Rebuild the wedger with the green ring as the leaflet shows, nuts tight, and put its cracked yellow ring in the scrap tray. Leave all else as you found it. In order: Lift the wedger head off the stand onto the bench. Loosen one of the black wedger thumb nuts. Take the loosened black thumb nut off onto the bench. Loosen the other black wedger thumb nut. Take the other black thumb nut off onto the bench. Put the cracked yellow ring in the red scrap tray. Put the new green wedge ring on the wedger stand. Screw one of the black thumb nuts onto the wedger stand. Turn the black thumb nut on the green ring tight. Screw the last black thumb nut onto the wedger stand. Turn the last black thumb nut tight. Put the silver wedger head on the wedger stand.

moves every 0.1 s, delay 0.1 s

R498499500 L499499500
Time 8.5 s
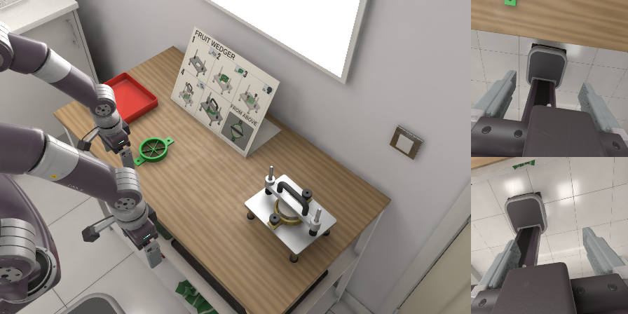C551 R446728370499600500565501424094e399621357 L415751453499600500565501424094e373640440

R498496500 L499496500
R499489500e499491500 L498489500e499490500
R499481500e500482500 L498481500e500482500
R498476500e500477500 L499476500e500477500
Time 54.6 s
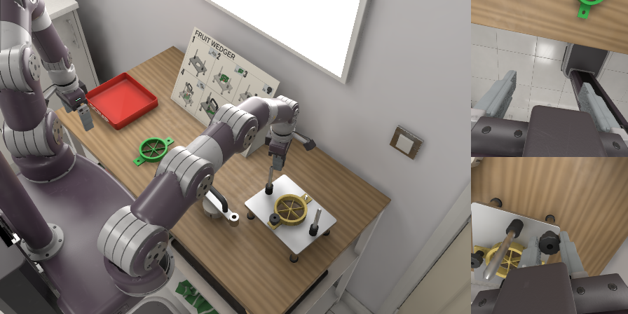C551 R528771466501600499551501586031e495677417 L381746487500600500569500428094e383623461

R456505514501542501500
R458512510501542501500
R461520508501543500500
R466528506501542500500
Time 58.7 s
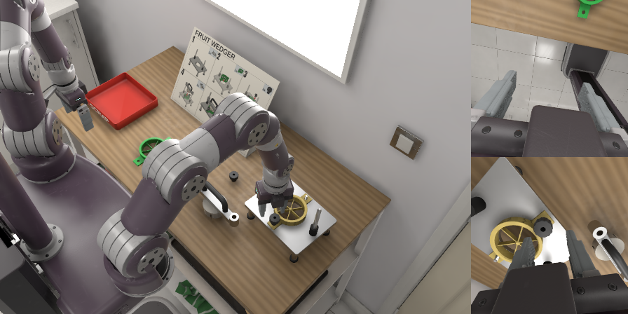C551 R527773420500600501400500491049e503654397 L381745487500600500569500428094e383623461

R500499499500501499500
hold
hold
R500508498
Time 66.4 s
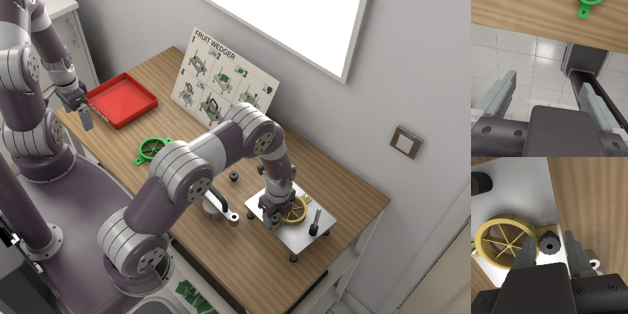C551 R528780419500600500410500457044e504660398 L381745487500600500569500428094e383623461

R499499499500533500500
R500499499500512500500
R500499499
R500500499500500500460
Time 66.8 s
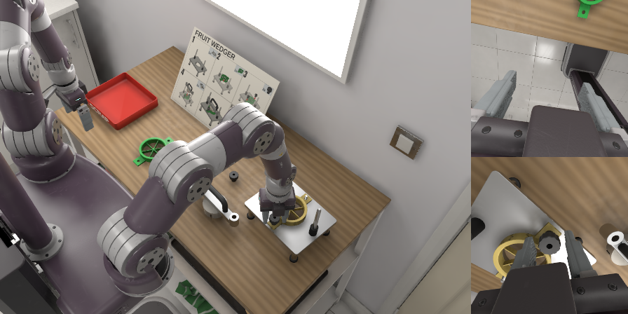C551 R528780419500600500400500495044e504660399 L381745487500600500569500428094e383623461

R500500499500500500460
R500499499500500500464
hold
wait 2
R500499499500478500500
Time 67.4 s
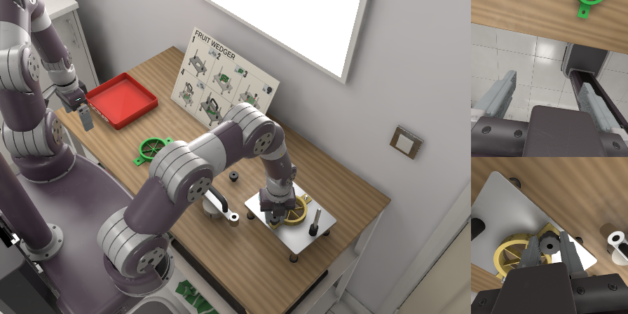C551 R527780419500600500400500495030e504661399 L381745487500600500569500428094e383623461

R500499499500455500500
R500499499500445500500
R500499499500446500500
R499499499500445500500
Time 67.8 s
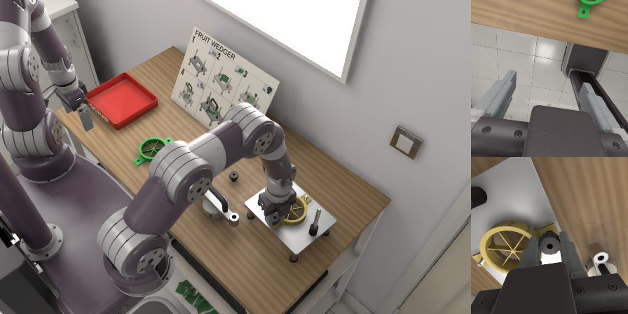C551 R528780419500600500421500439030e504660399 L381745487500600500569500428094e383623461

R499499499500445500500
R499499499500446500500
R499499499500445500500
R499499499500444500500
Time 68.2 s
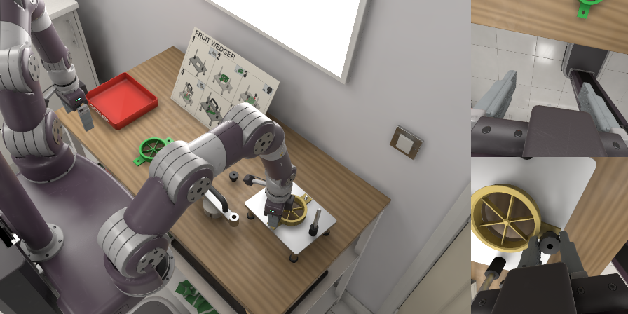C551 R528780419500600500488500401030e504660398 L381745487500600500569500428094e383623461

R499499499500445500500
R499499499500445500500
R499499498499445500500
R500499498499445500500
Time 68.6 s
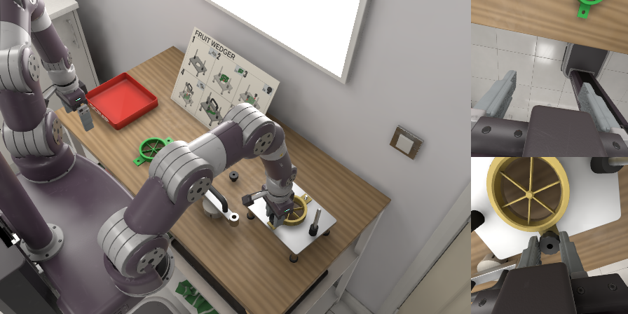C551 R528780419500600500563500422030e504660398 L381745487500600500569500428094e383623461

R500499498500445500500
R499499499500446499500
R499499499500445499500
R500499499500445499500
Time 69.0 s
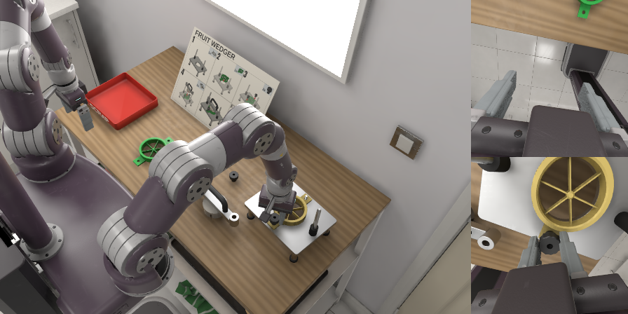C551 R527780419499600500600501490030e504660398 L381745487500600500569500428094e383623461

R500499498500445499500
R500499498500445499500
R500499498500445499500
R500499499500446499500
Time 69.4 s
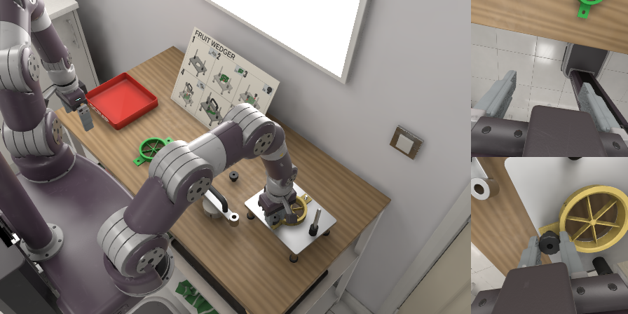C551 R527780419499600500570500572030e504660398 L381746487500600500569500428094e383623461

R500499499500445499500
R500499499500445499500
R500499499500445499500
R500499499500445499500
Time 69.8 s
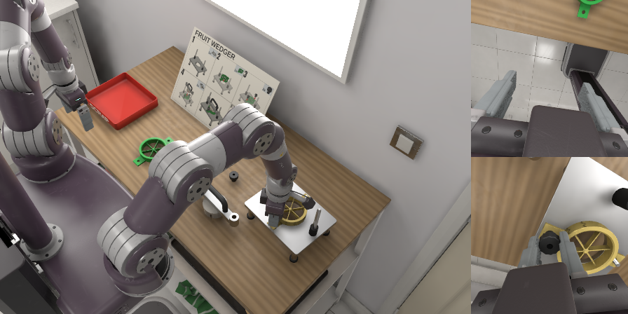C551 R527780419499600500507500600030e504660398 L381745487500600500569500428094e383623461

R500499499500448500514
R500499499500467500500
hold
hold
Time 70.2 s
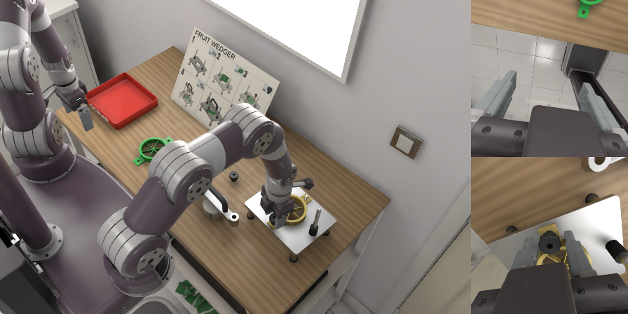C551 R528780419500600500450500587044e504660398 L381745487500600500569500428094e383623461

R499499498
hold
hold
hold
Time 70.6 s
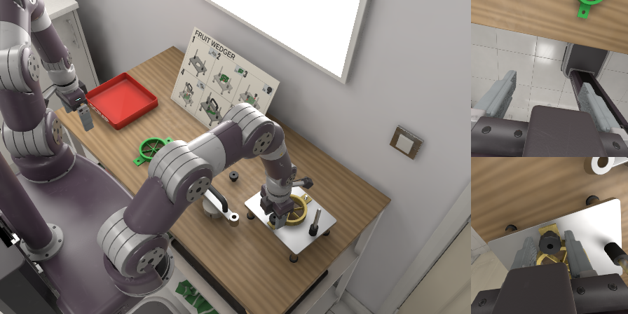C551 R527780419500600500450500587044e504660398 L381745487500600500569500428094e383623461

R500499499500522500500
R500499499500544500500
R500500499501554500500
R499500499501555500500
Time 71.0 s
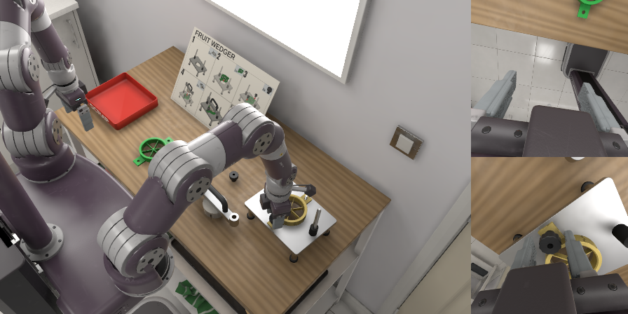C551 R528780419500600500499500600044e504660398 L381745487500600500569500428094e383623461

R499499499500554500500
R500499499500555500500
R500499499500555500500
R500499499500555500500
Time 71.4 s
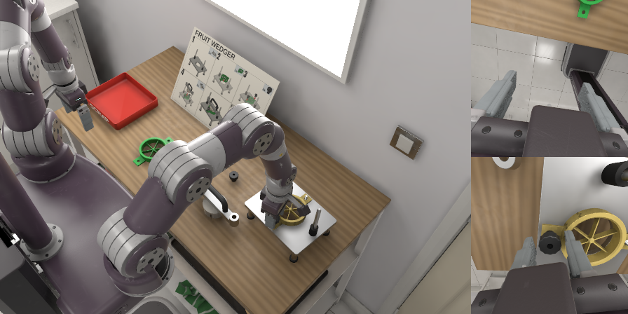C551 R527780419500600500570500571044e504660398 L381745487500600500569500428094e383623461

R500499499500555500500
R499499499500556500500
R499499499500555500500
R500499499501555500500
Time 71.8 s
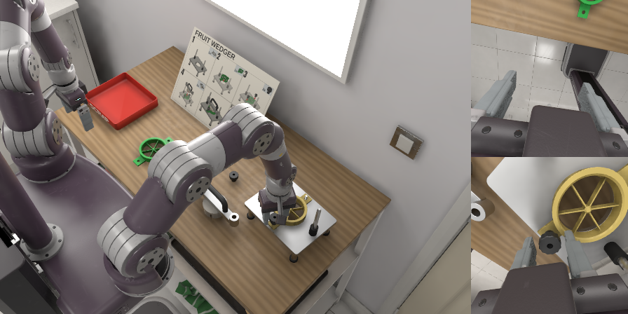C551 R527780419500600500599500489044e504660398 L381745487500600500569500428094e383623461

R500499499501555500500
R500499499500555500500
R500499499500555500500
R500500499501554500500
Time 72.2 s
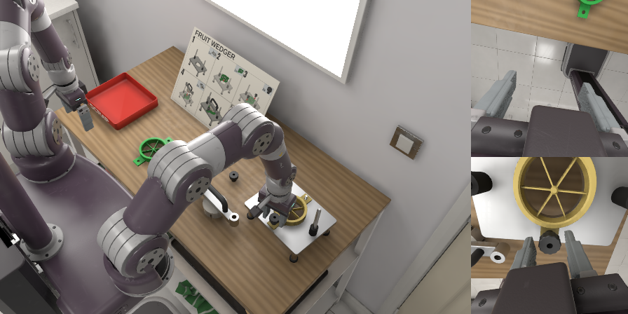C551 R528780419500600500561500421044e504660398 L381745487500600500569500428094e383623461

R499499499501554500500
R499499499500554500500
R500499499500555500500
R500500499501555500500
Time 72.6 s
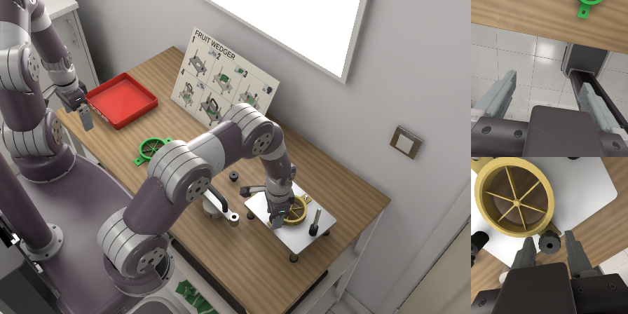C551 R527780419500600500497500400044e504660398 L381745487500600500569500428094e383623461

R500499499501555500500
R500499498501555500500
R500499499500555500500
R499500499500555500500
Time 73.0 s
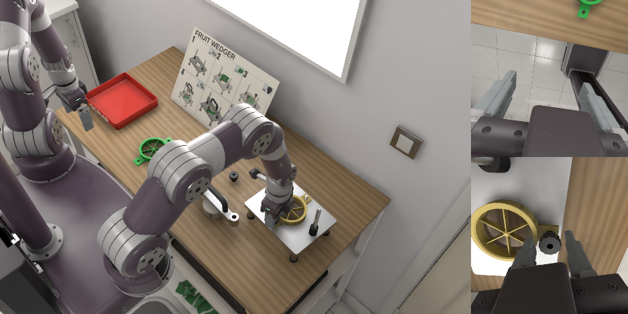C551 R528780419500600500420500440044e504660398 L381745487500600500569500428094e383623461

R499499499500555500500
R499499499501551500500
R500499499501532500500
R500500498500513500500
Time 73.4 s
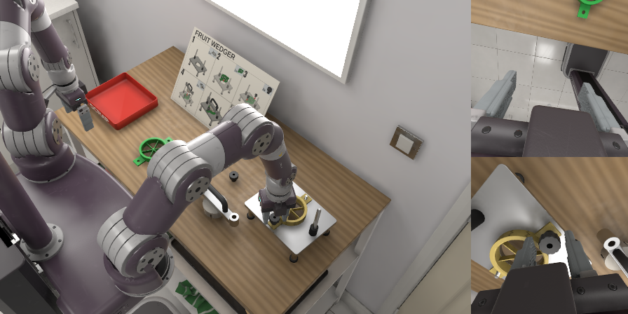C551 R527780419500600500400500493044e504660398 L381745487500600500569500428094e383623461

hold
R499499499500500500460
R499499499500499500460
R500499499500499500470
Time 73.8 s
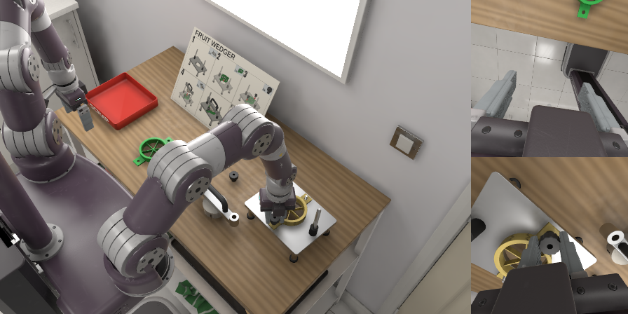C551 R527780419500600500400500495030e504661398 L381745487500600500569500428094e383623461

hold
hold
hold
R500499499500478500500
R500499499500456500500
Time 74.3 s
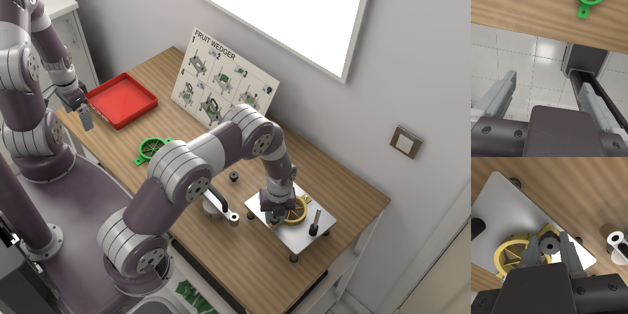C551 R528780419500600500401500484030e504661398 L381745487500600500569500428094e383623461

R499499499500446500500
R499499499500445500500
R499499499500445500500
R499499499500445500500
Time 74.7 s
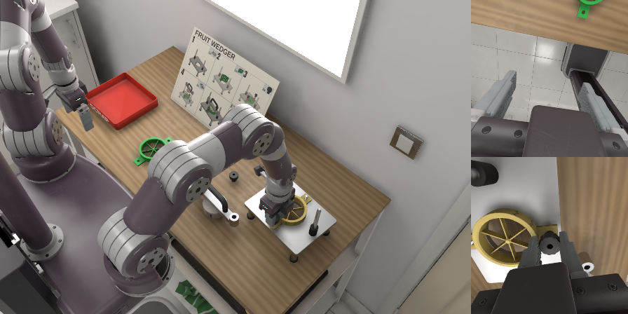C551 R528780419500600500450500413030e504660398 L381745487500600500569500428094e383623461

R499499499500445500500
R499499499500445500500
R499499499500445500500
R499499499500446500500
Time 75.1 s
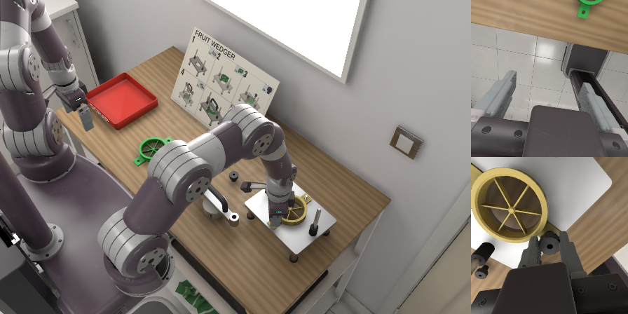C551 R528780419500600500518500402030e504660398 L381745487500600500569500428094e383623461

R499499498500445500500
R499499498500445500500
R499499498500444500500
R499499498500445500500
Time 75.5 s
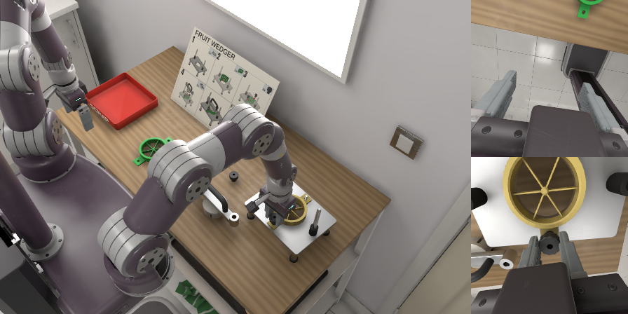C551 R528780420500600500588500452030e504660398 L381746487500600500569500428094e383623461

R499499498500445500500
R499499498500445499500
R499499498500445499500
R500499498500445500500
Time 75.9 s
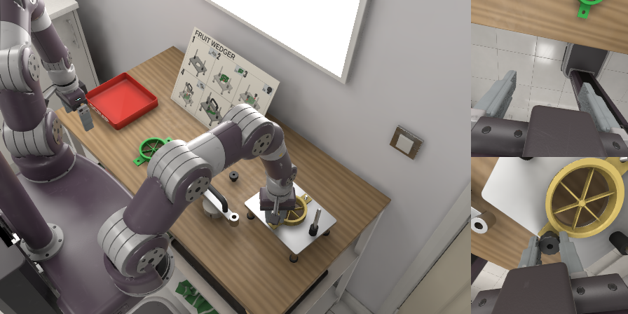C551 R527780420500600500598500520030e504660398 L381746487500600500569500428094e383623461

R500499498500445499500
R500499498500445499500
R500499498500445499500
R500499498500445499500
